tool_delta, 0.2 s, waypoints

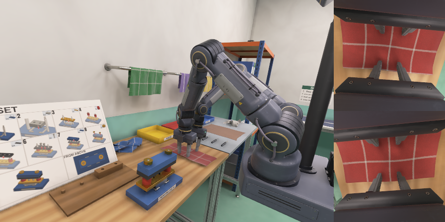R 181 386 907, -7 99 -8, -81 0 59, 42. L 123 386 833, 7 99 9, 80 0 -60, 42. Base. Camera 406, 2 20 98, 100 -9 0

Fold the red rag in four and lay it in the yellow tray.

R500500504501500500500 L500500504500500499500 B500500500
